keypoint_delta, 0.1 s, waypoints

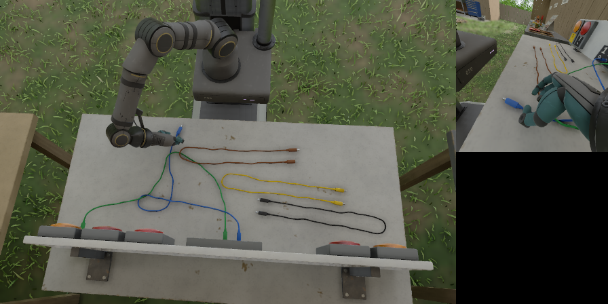R -227 1088 451, 22 85 48, 91 -1 -41, 15, tips 14 20 90, 14 59 92, 5 36 62. Base. Camera 1120, -3 94 34, 100 4 0

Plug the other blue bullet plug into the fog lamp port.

R501504501493499504502499501t500500500i500500500m500500500 B500500500
